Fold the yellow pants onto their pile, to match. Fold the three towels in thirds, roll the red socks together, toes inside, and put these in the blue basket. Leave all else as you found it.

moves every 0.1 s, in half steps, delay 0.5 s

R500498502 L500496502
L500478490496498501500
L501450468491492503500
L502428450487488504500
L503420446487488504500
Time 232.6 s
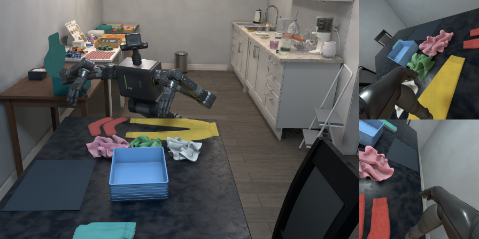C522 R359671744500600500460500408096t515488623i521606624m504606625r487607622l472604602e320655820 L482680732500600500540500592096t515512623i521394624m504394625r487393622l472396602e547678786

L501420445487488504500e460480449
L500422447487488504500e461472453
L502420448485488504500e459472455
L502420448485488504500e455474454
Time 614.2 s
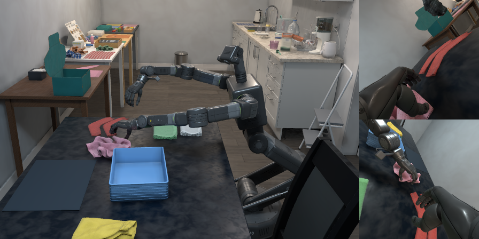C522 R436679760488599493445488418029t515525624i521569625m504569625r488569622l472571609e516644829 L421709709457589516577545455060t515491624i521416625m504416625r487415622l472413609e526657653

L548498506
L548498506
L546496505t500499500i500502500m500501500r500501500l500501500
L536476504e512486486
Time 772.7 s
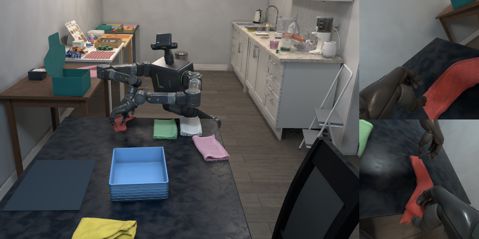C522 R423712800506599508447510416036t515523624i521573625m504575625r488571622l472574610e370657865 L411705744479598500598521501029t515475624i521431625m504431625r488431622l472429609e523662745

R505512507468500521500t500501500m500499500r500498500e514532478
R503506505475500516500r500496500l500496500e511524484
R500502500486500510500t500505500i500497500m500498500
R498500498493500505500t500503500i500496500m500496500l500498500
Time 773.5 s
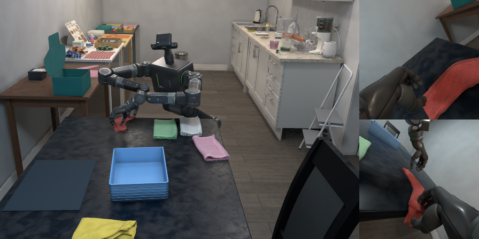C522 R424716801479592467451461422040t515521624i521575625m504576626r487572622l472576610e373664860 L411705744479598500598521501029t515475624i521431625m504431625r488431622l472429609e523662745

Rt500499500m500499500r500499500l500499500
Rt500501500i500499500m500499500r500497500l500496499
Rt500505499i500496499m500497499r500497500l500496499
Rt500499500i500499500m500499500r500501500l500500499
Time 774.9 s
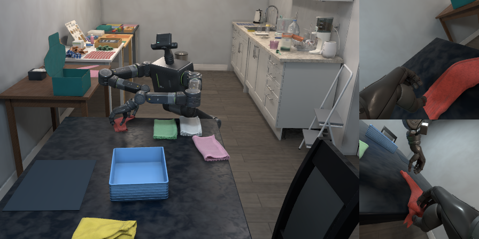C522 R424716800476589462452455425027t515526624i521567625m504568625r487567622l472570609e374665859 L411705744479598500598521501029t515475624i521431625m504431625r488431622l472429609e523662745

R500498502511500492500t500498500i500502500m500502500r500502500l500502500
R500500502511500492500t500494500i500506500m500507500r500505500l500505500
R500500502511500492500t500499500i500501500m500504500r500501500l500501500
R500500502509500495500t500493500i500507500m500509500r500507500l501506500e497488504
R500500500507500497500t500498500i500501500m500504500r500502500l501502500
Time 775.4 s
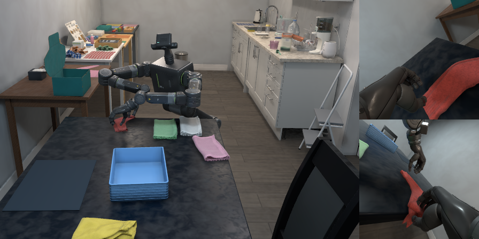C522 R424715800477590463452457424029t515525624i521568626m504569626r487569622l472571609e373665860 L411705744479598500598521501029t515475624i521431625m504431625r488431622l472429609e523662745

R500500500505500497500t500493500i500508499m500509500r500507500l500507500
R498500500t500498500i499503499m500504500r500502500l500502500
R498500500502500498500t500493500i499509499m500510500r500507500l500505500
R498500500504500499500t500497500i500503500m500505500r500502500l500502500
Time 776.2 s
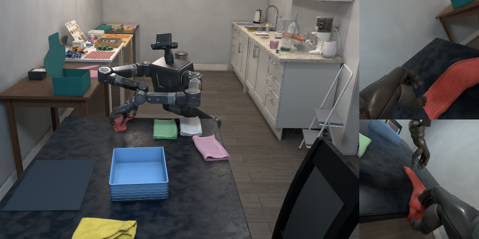C522 R424716801484595474449469420051t515515624i521580625m504582625r487579622l472582609e372662862 L411705744479598500598521501029t515475624i521431625m504431625r488431622l472429609e523662745

R508496513477500515500t500495500i500505500r500505500l500505499
R506496513475500514500t500499500i500501500m500495500r500500499l500501500
R506500511480500513500e511512482
R504504511484500510500t500502500i500497500r500498500l500498500
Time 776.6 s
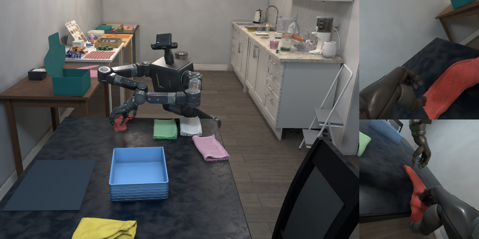C522 R423716800485596477448472419064t515509625i521585625m504591625r487585622l472587609e372662862 L411705744479598500598521501029t515475624i521431625m504431625r488431622l472429609e523662745

R505504509489500508500t501501500i500499500m500500501r500497500
R505504509489500506500t501506500i500497500m500499500r500495500l500496500
R501502504495500503500t500501500m500498500r500498500l500498500
R498502502502500498500t500504500i500495500m500495500r500495500l500496500
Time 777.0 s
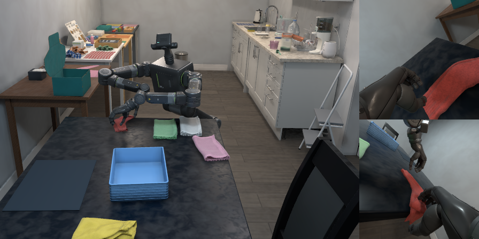C522 R424715802477590464451457424071t515505625i521589625m504591625r487590622l473590609e373665860 L411705744479598500598521501029t515475624i521431625m504431625r488431622l472429609e523662745

R496502497507500495500t500504500i500495500m500495500
R498502498507500495500t500504500i500495500m500495500r500495500l500495500
R498500498502500500500t500504500i500495500m500495500r500496500
R498498498495500503500t500504500i500495500m500495500r500495500l500495500
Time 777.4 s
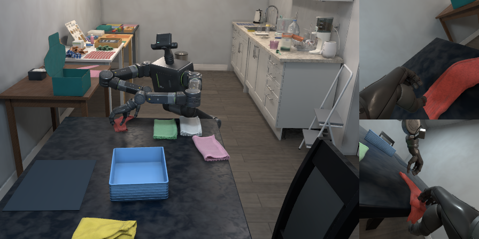C522 R425716803472585455454447429067t515506625i521587625m504589626r487586621l473587609e375668857 L411705744479598500598521501029t515475624i521431625m504431625r488431622l472429609e523662745

R498498498491500507500t500504500i500495500m500495500r500495500
R496498497491500505500t500504500i500495500m500495500r500495500l500495500
R496498497t500504500i500495500m500495500r500495500l500496500
R496494497502500498500t500507500i500495500m500495500r500495500l500495500
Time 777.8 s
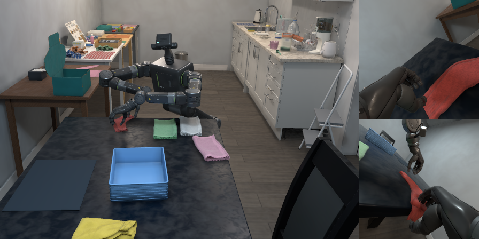C522 R424717803474587458453450427056t515511625i521582625m504583625r487581621l473582609e375668858 L411705744479598500598521501029t515475624i521431625m504431625r488431622l472429609e523662745

R497492495t500505500i500495500m500495500r500495500l500496500
R497492495505500497500t500505500i500496500m500495500
Rt500501500i501500500m500498500l500498500
Rt500505499i500498500m500499500r500496500l500496500
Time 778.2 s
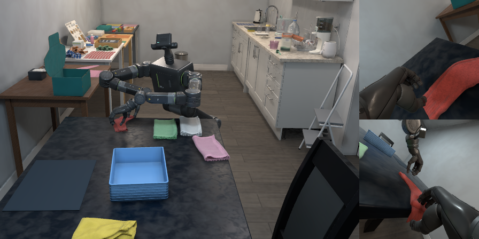C522 R424717802471584454455445429046t515515625i521576625m504578625r487575622l473577609e375669857 L411705744479598500598521501029t515475624i521431625m504431625r488431622l472429609e523662745

Rt500502500i500499500m500498500r500500501l500499500
Rt500503500m500499500r500497500l500497500
Rt500507499i500496499m500497499r500497500l500497500
Rt500502500i500499500m500499500r500499500l500499500
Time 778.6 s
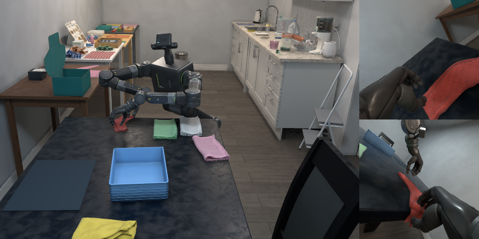C522 R423716800472585455454447428035t515521625i521570625m504572625r487569621l473572609e374667858 L411705744479598500598521501029t515475624i521431625m504431625r488431622l472429609e523662745

Rt500499500m500498500r500503500l500503500
Rm500498500
Ri500501500
Rm500498500
Rt500501500i500499500m500497500r500499500l500499500
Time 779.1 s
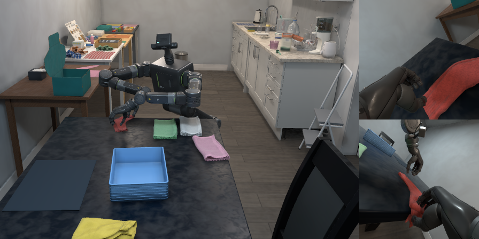C522 R423716800472585456454448428028t515526624i521568625m504570625r487566622l473568609e374667858 L411705744479598500598521501029t515475624i521431625m504431625r488431622l472429609e523662745

R500496502504500499500t500505499i500498499m500499499r500494500l500494500e498488500
R500494500509500495500t500502500i500499500m500498500r500498500l500499500
R500494500513500492500t500502500r500496500l500496500
R498494500513500492500t500505499i500498500m500497500r500497500l500497500
R498492498518500489500t500501500i500497500r500500499l500499500
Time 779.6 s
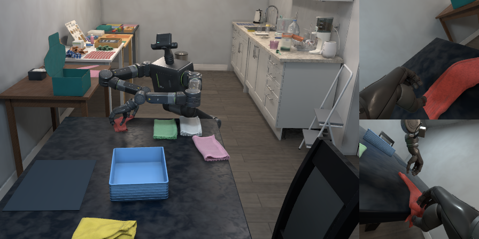C522 R423716800472585456454448428029t515525624i521568625m504569625r487569622l473571609e374667858 L411705744479598500598521501029t515475624i521431625m504431625r488431622l472429609e523662745

R497490495523500485500t500503499i500499500m500498499r500498500l500498500
R497490495525500484500t500500501m500498500r500501500l500501500e489470518
R497490495527500482500t500501500m500499500r500498500l500498500
R497490495530500480500t501505499i500497500m500498500r500498500l500498500
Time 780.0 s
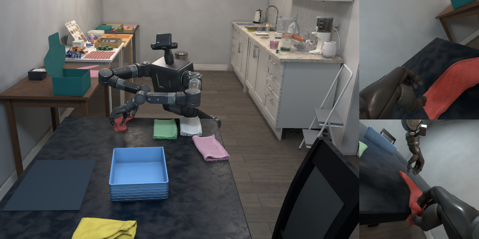C522 R423715800475588460453453425025t515527624i521567625m504568626r487565622l472568609e374665859 L411705744479598500598521501029t515475624i521431625m504431625r488431622l472429609e523662745

R495492495532500479500t500503500m500496500
R495492493532500479500t500503500i500496500m500495500
R495492493532500479500t500500501i500499500m500499500r500498500l500498500
R497494495530500480500t500506498i500497499m500498499r500497500l500497500e500484502
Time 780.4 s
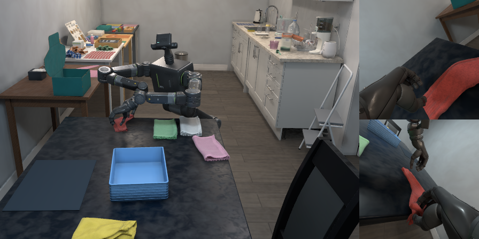C522 R422714800483595474449469420022t515529624i521566625m504566625r487563622l472565609e372661862 L411705744479598500598521501029t515475624i521431625m504431625r488431622l472429609e523662745

R497494495525500484500t500503500i500497500m500496500
R497494495521500485500t500503500i500496500
R497496495521500485500t500501501m500496501r500498500l500498500
R497498495520500487500t500499500i500500501m500499500r500497500l500497500
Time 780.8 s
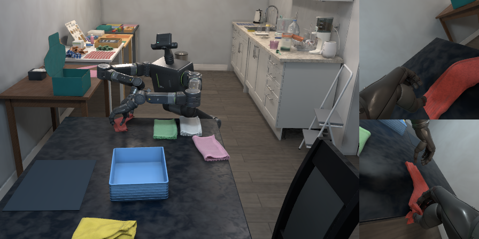C522 R422713799496600495447494416016t515532624i521563625m504563625r487561622l472563609e370656865 L411705744479598500598521501029t515475624i521431625m504431625r488431622l472429609e523662745

R497498495522500487500t500505498i500498499m500498499r500495500l500495500
R497496495520500487500t500501500i500499500m500498500r500499500l500499500
R495496493520500487500t500501500i500498500m500499500r500498500l500498500
R493496493520500487500t501504499i500497499m500499499r500498500l500498500
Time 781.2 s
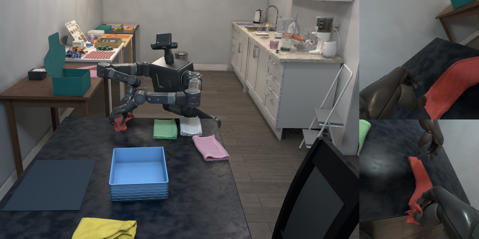C522 R422712798508599514447516417010t515535624i521560625m504560625r487559622l472560609e371654865 L411705744479598500598521501029t515475624i521431625m504431625r488431622l472429609e523662745

R493496493520500487500t500503500i500496500m500496500r500495500l500495500
R493494493520500487500t500504500i500495500m500495500r500494500l501494500
R495496493518500487500r500494500l501494500
R499496496513500492500t500506500i500493500m500494500
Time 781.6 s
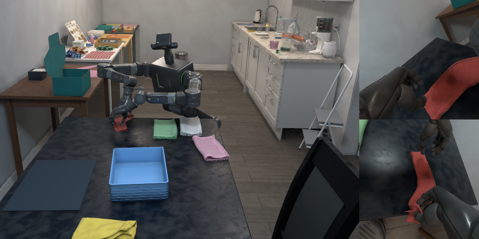C522 R421712798518594528449533420006t515537623i521558625m504557625r487555622l472556609e371654863 L411705744479598500598521501029t515475624i521431625m504431625r488431622l472429609e523662745

R500498500t500507500i500493499m500494500
Rt500503499i500492498m500493499
Rt501510497i499494498m500496498
Rt501517495i499491497m501495497
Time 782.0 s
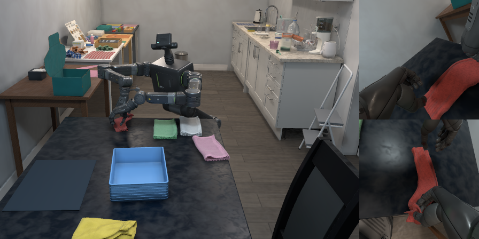C522 R420711796526587541453549426004t515536624i521556626m504555626r487551622l472553610e373655860 L411705744479598500598521501029t515475624i521431625m504431625r488431622l472429609e523662745

Rt502523493i499490496m501494497
Rt502523493i499488496
hold
hold
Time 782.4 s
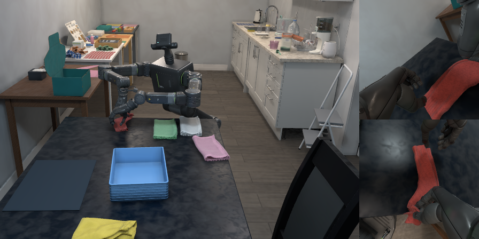C522 R420711796529584547455555429002t515535626i522553626m504551627r487547622l473549609e374656858 L411705744479598500598521501029t515475624i521431625m504431625r488431622l472429609e523662745

hold
R495494493
R488490486500500498500e506492491
R485488479
R485488481
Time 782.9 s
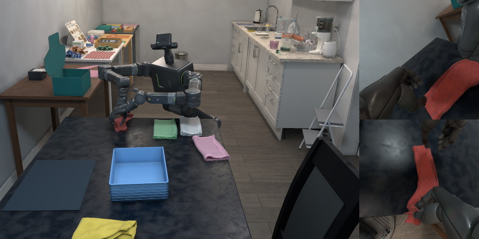C522 R420711796529584546455555429001t515536626i522553626m504552627r487547622l473549609e374656858 L411705744479598500598521501029t515475624i521431625m504431625r488431622l472429609e523662745

R487492482
R488498484
R488504484500500498500
R488504484
R488504484
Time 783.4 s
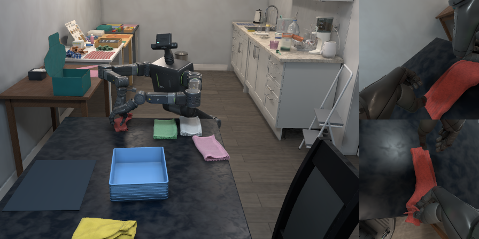C522 R418709793529583547455555430001t515536626i522553626m504552627r487547622l473549609e375654857 L411705744479598500598521501029t515475624i521431625m504431625r488431622l472429609e523662745

R490504484502500500500
R493502491
hold
hold
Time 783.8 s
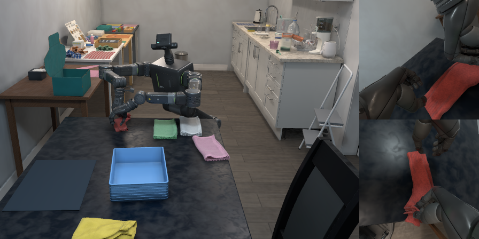C522 R416709789530583547456556430001t515536626i522553626m504552627r487547622l473549609e376655855 L411705744479598500598521501029t515475624i521431625m504431625r488431622l472429609e523662745

R502496502489500506500
R502496502480500511500t501518494i499491496m500494496r500501500l500502500
R501496504473500516500t501507497i499499499m500502498r500507500l499506500
R499498504473502516500t500506498m500501498r500506500l500506500
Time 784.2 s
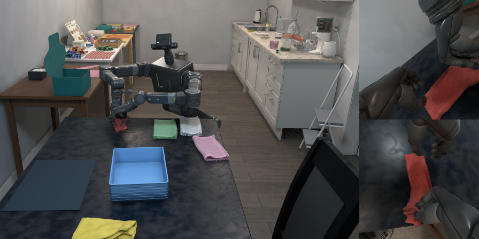C522 R414710786530582548456557430001t515536626i522553626m504552627r487547622l473549609e377656853 L411705744479598500598521501029t515475624i521431625m504431625r488431622l472429609e523662745

R501498504475502516500t500499499i499504499m501506499r500510500l500507500
R500498502475500516500t500502499i499500499m501502499r500504500e491490517
R502498502475500516500t500496499i499506498m501507499r500507500l500506500
R501498504475500516500t500499498i500502498m500502499r500502500l500504500
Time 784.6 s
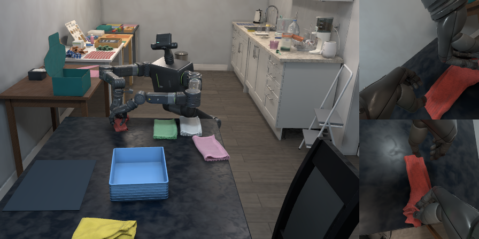C522 R414710786527586543454551427001t515536626i522553626m504551627r487547622l473549609e376655855 L411705744479598500598521501029t515475624i521431625m504431625r488431622l472429609e523662745

R503500505477500515500t500494498i500507498m500505500r500506500l500507500
R500500502480500513500i500503500m500502500r500503500l500504500
R500500502480500513500t501495500i500503501m500504500r500505500l500505500
R500498502480500513500t500496501i500502501m500504500r500504500l500504500
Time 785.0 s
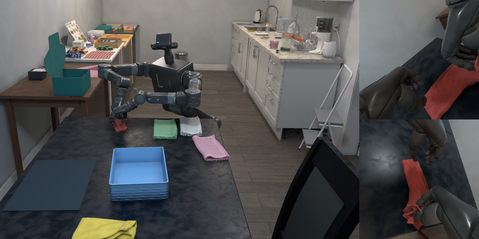C522 R413711785517595526449531420006t515536625i521557626m504557625r487556622l473557609e373654859 L411705744479598500598521501029t515475624i521431625m504431625r488431622l472429609e523662745

R502498502480500513500
R500498502484500510500t500498501i500502500r500503500l500503500
R498496500498500502500
R496490497513500492500t500499500i500502500m500502500r500502500l500502500
